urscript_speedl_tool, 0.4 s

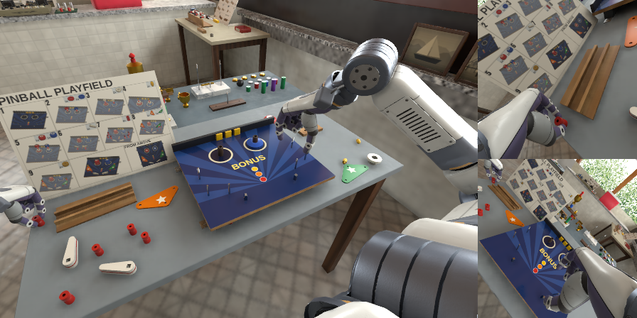R 129 329 452, 0 100 0, -71 0 71, 38, tips 15 11 125, 15 83 126, 6 43 74, -10 40 66, -22 39 60. L -523 511 364, 0 100 0, -5 0 -100, 3, tips 15 -33 124, 16 -59 125, 7 -44 65, -9 -40 58, -21 -40 53. Base. Head -39 40. Camera 1336, 0 65 76, 100 0 0

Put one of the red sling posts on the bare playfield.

speedl(in_tool([0.000, 0.000, 0.000, 0.00, 0.00, 0.00]), a=5) # right
rq_move(155) # right
set_thumb([0.000, 0.000, 0.000]) # right
set_index([0.000, 0.000, 0.000]) # right
set_middle([0.000, 0.000, 0.000]) # right
set_ring([0.000, 0.000, 0.000]) # right
set_little([0.000, 0.000, 0.000]) # right
speedl(in_tool([-0.001, 0.000, -0.065, 0.00, 0.00, 0.00]), a=5) # left
rq_move(254) # left
set_thumb([0.000, 0.000, 0.000]) # left
set_index([0.000, 0.000, 0.000]) # left
set_middle([0.000, -0.003, -0.004]) # left
set_ring([-0.001, -0.003, -0.002]) # left
set_little([0.000, 0.000, 0.000]) # left
set_base([0.000, 0.000, 0.000])
set_head([0.00, 0.00])
